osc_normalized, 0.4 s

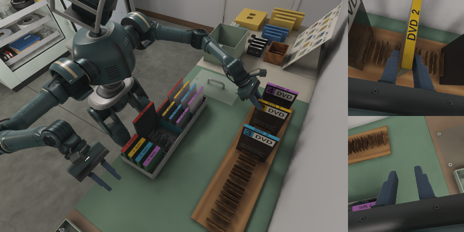R 483 -419 294, 71 0 -71, 0 -100 0, 30. L 731 207 180, 71 2 -70, 2 -100 0, 24. Base. Camera 795 -466 892, -39 47 -79, 82 57 -7

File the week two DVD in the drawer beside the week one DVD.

[0.000, 0.000, 0.000, 0.000, 0.000, 0.000, 0.46, 0.029, 0.001, -0.032, 0.000, 0.000, 0.000, 0.56, 0.000, 0.000, 0.000]
